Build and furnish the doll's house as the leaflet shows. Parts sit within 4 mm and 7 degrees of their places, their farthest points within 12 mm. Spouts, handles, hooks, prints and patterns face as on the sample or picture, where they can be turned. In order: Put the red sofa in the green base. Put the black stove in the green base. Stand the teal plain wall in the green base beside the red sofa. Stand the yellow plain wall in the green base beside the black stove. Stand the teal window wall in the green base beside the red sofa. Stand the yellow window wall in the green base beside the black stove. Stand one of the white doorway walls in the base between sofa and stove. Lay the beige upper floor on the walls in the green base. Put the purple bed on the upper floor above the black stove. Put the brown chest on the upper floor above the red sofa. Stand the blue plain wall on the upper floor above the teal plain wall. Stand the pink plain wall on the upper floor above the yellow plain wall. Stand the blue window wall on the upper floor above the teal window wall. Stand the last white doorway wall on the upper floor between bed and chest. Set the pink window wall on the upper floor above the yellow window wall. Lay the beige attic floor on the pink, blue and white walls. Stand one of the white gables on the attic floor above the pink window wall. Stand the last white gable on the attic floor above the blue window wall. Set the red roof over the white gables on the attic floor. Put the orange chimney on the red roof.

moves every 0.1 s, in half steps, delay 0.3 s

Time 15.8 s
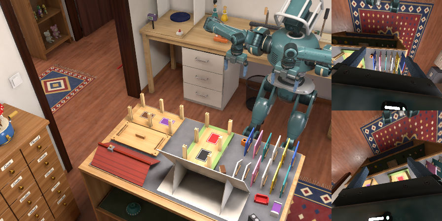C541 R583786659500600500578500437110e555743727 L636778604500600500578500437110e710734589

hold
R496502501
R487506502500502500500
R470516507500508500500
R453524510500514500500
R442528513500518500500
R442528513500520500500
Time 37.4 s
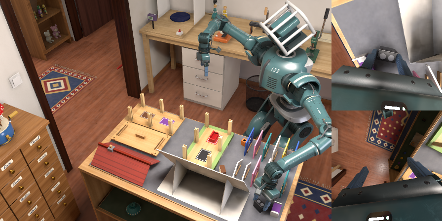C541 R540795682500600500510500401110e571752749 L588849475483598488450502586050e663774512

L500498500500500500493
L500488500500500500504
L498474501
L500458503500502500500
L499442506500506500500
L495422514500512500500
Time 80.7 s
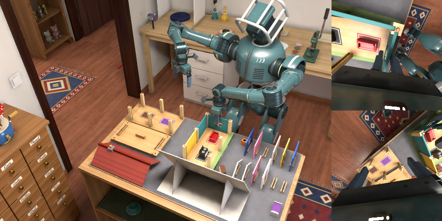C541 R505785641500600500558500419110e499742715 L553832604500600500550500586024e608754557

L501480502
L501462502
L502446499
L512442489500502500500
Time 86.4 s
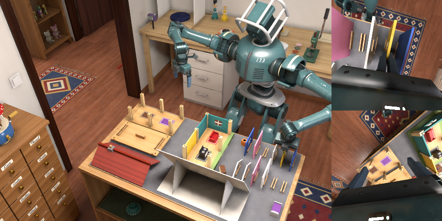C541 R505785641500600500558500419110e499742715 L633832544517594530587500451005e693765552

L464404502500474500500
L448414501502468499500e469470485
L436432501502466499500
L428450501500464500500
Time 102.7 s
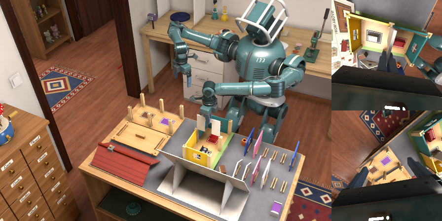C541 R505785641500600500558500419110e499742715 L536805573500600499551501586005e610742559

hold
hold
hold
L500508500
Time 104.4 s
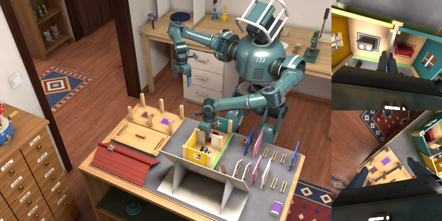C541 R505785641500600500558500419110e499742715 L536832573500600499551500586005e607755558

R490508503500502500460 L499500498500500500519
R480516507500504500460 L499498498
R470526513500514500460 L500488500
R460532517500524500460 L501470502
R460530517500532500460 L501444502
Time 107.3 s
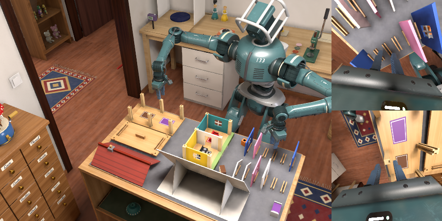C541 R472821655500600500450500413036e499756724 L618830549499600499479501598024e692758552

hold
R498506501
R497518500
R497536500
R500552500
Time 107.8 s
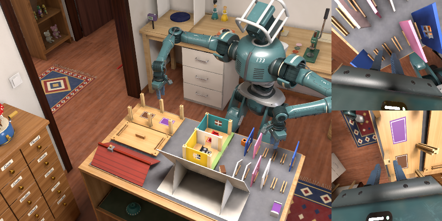C541 R472821655500600500451500413036e499756724 L618830549500600499479501598024e692758552

R501562502
R500560500
R500546500
R502530499
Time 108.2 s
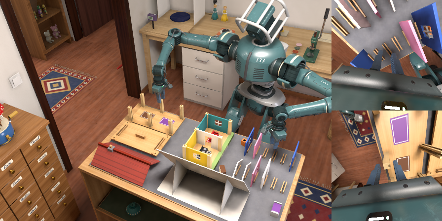C541 R472830655500600500450500413036e498758723 L618830549500600499479501598024e692758552

R500516500
hold
hold
R500500500500500500473
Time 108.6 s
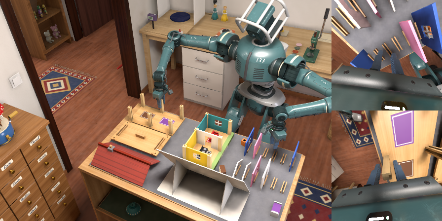C541 R472839655500600500451500413036e497761721 L618829549500600499478501598024e692758552

hold
hold
hold
hold
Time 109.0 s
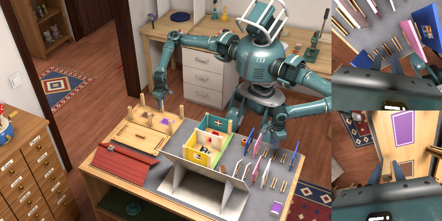C541 R472839655500600500451500413029e497761721 L618830549500600499478501598024e692758552

hold
R500498500
R500488500
R500474500
R502456493e502482503 L500500500500498500500
R510442487498502501500
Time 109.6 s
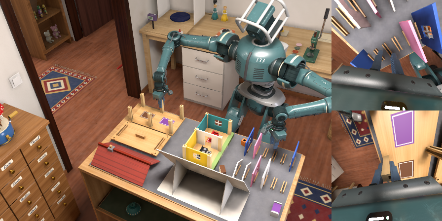C541 R472839655500600500451500413018e497761721 L618830549500600499479501598024e692758552

R525434469498506501500
R540432453498512501500
R550434440497520500500
R554438435497526500500
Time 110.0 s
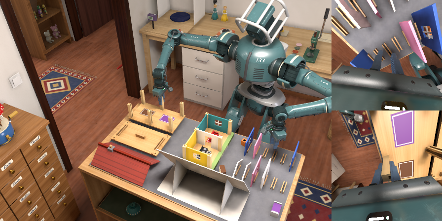C541 R473831654500600501450501413018e498758721 L618830549500600499478501597024e692758552

R553446438498530501500e497464455
R549450441498534501500
R548454444498536501500
R548456444498536501500
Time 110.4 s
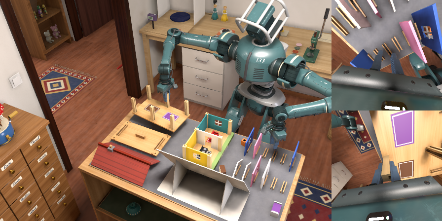C541 R483817642500600501438501422018e497753715 L618830549500600499478501597024e692758552

R548458444497534500500
R547460443497534500500
R547464443498536501500
R550466440498536501500
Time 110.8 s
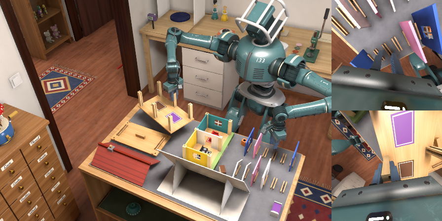C541 R494807629500600501419501441018e497746704 L618830549500600499478501597024e692758552

R550470440498534501500e517468440
R550472440498534501500
R552476439500536503500
R552478439500536503500
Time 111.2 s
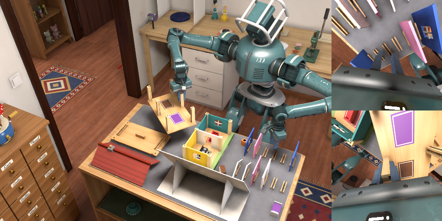C541 R504799617501600500406501465018e498741691 L618830549500600499478501597024e692758552

R553482438498534501500
R553486438498534501500
R552492439498534501500
R553496438498536501500
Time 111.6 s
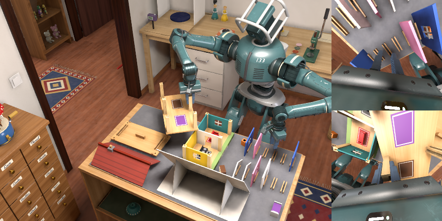C541 R516794604500600501400500492018e503735677 L618830549500600499478501597024e692758552

R555500439500536503500e544488435
R555502437500534503500e550490433
R559504431500532503500e556500431
R563508428500530503500e561510427
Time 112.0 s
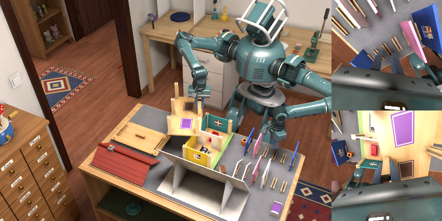C541 R528793590501600500402501519018e511733663 L618830549500600499478501597024e692758552

R562514429498522501500e561514432
R555518437498514501500
R539522456500508503500
R524522472500504503500
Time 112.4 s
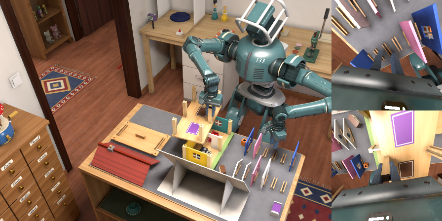C541 R541794575500600500410500543018e523734648 L618830549500600499478501597024e692758552

R512522486
R504520495
R500512500
hold
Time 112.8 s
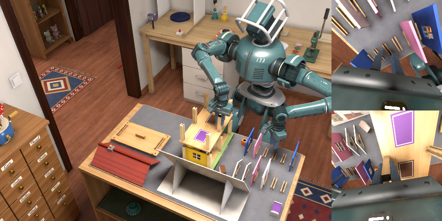C541 R550799564500600499414501550018e532738637 L618830549500600499478501597024e692758552

hold
hold
hold
R501498502
R501500502502500503500
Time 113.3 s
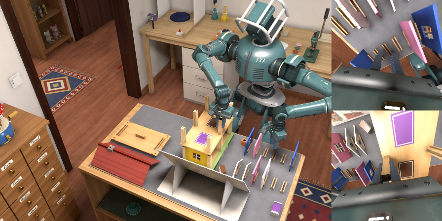C541 R551802564500600499414501550018e533740637 L618830549500600499478501597024e692758552

R501504502
R504508502503500500500
R504508502
R502508503
R501510502
R500510500
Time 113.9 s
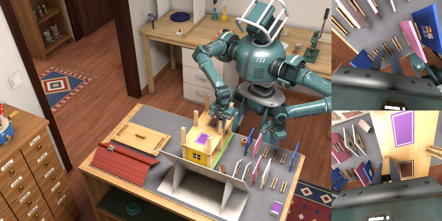C541 R551804564500600500414500550018e533740636 L618830549500600499478501597024e692758552

R500508500501498502500
R500508500
R498508501
hold
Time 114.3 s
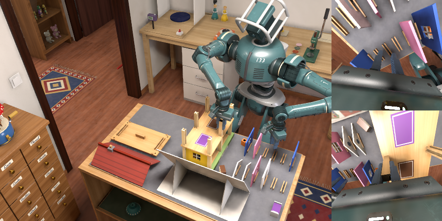C541 R552806564500600501414500550018e533741636 L618830549500600499478501597024e692758552

hold
hold
hold
R500498500501500502500
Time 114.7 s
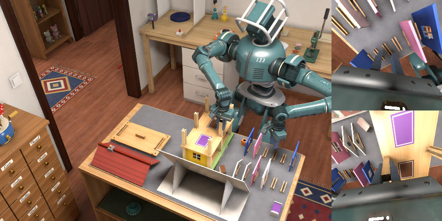C541 R552807564500600500413500550018e533742636 L618830549500600499478501597024e692758552

hold
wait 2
R500500500500500500512 L504500489500500500530
L510502473
R500490500 L515504449500494500500
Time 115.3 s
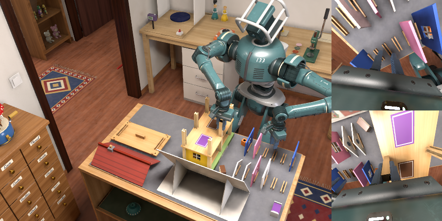C541 R552807564500600500413500550018e533741636 L618830549500600499478501597024e692758552

R500476500503500500500 L516504428500488503500
R500452500 L517504412498478507500
R500434500 L515506406496470508500
R498430501 L512506406496468508500
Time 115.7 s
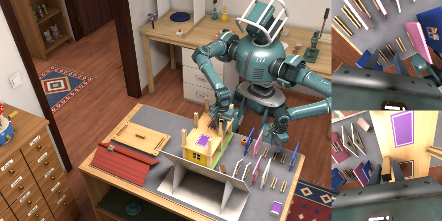C541 R552806564500600500413500550030e532741636 L620830543500600499476501597046e693759552

R494438509 L508504407496466508500
R477460530500498500500 L501506407495466506500
R458478551500492500500 L494506408495466506500
R446498568500486500500 L483504410493466508500
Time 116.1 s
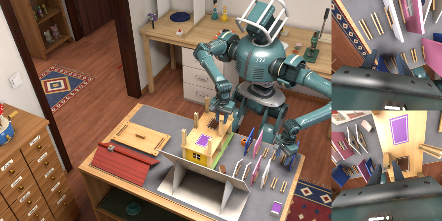C541 R552793564500600501413500550030e534736637 L623831523495600497457501590054e694760553

R439508578500482500500 L476504411492466506500
R438516581502482499500 L467506415492466506500
R437520579502482499500 L456508418492466506500
R437520579502482499500e447502577 L451512417494468505500
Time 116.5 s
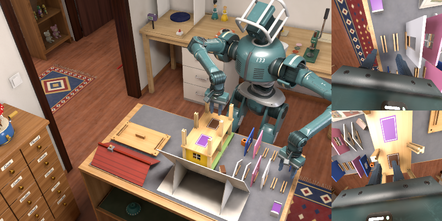C541 R544788574500600500410500544030e525731647 L622832503491599492435501576054e688759549

R437520579502482499500 L448516419494472502500
R437520579502486499500 L455524433494482502500
R439520578 L467532452497490502500
R439518578500498500500 L481532472
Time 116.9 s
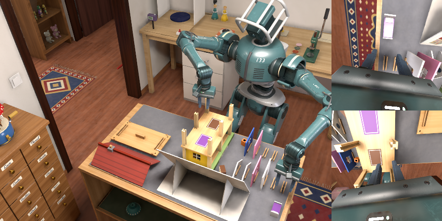C541 R530791592500600500405500532030e511731664 L614834485490598485418501558054e672760544

R439518578 L490526487
R437520579 L498516497
R437520577e487516580
R441518571 L500500500
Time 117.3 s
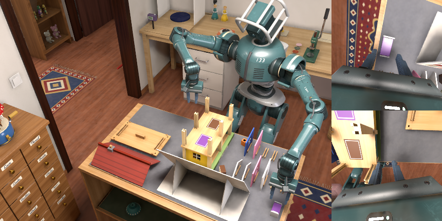C541 R516796609500600500403500525030e502734682 L607841473491598482413501549054e655766541

R449514563
R465512546
R478508527
R491502512
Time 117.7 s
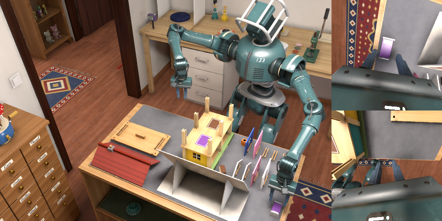C541 R502800626500600500403500525030e499739700 L606843473491598482413501550054e654767541

R497500502
hold
hold
L499512498
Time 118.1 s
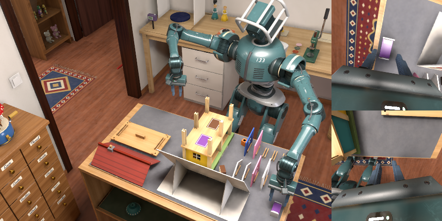C541 R497802633500600500403500525030e498742707 L606843473491598481413501550054e654767541

L499528496
L496542491
L494550489498500501500
L497542492
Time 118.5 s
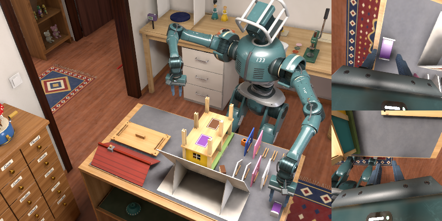C541 R496802633500600500403500525030e498742707 L606844473491598482413501550054e654767541

L498526494
L498510497
L500504500
L500500500
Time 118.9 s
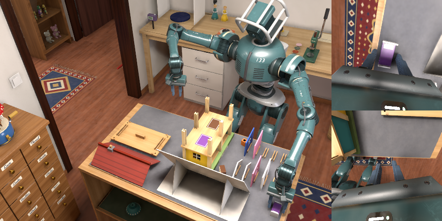C541 R496802633500600500403500525030e498742707 L606853471490598481413501550054e648774542

L500500500500500500475
hold
hold
hold
hold
